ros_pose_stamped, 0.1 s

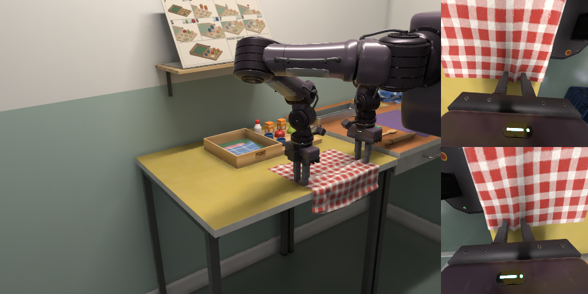R 395 -110 13, 0 0 -100, 100 -1 0, 26. L 398 179 13, 0 0 -100, -100 1 0, 26. Base. Camera -388 918 539, 81 -46 -35, -51 -86 -6
right_pose: {position: {x: 0.3955, y: -0.1096, z: 0.0133}, orientation: {x: 0.710, y: 0.704, z: 0.000, w: 0.001}}
right_gripper: {position: 0.0260}
left_pose: {position: {x: 0.3979, y: 0.1786, z: 0.0133}, orientation: {x: -0.703, y: 0.711, z: -0.001, w: 0.000}}
left_gripper: {position: 0.0258}
base: {forward: 0.0000, left: 0.0000, turn_left: 0.000}

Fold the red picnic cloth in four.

right_pose: {position: {x: 0.3954, y: -0.1102, z: 0.0117}, orientation: {x: 0.710, y: 0.704, z: -0.001, w: 0.001}}
right_gripper: {position: 0.0190}
left_pose: {position: {x: 0.3968, y: 0.1787, z: 0.0106}, orientation: {x: -0.703, y: 0.711, z: -0.001, w: 0.000}}
left_gripper: {position: 0.0198}
base: {forward: 0.0000, left: -0.0001, turn_left: 0.000}
